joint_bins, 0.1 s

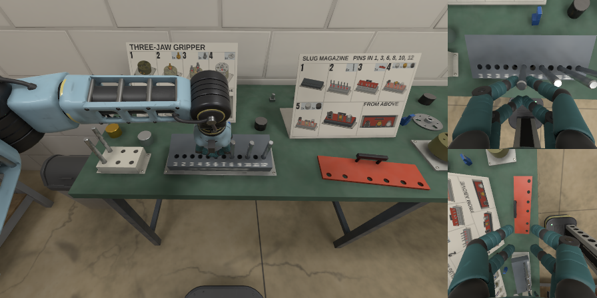R joints 139 68 -116 72 -81 110 7, 459 -502 346, 8 -1 -100, -99 10 -9, 26, tips 19 -21 131, 19 21 131, -19 21 131, -19 -21 131. L joints 99 24 -95 108 -102 85 -6, 467 26 159, 33 2 -94, -1 -100 -3, 8, tips 19 11 130, 19 -12 131, -19 -5 130, -19 5 129. Torso joints 738. Base. Head 0 50. Camera 131 -2 554, 64 0 -77, 0 -100 0

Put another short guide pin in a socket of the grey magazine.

128 128 128 128 128 128 128 60 128 128 128 128 128 128 128 128 128 128 128 128 128 128 128 127 127 127 128 0 128 128 128 128 128 128 128 128 128 128 128 128 128 128 128 128 128 128
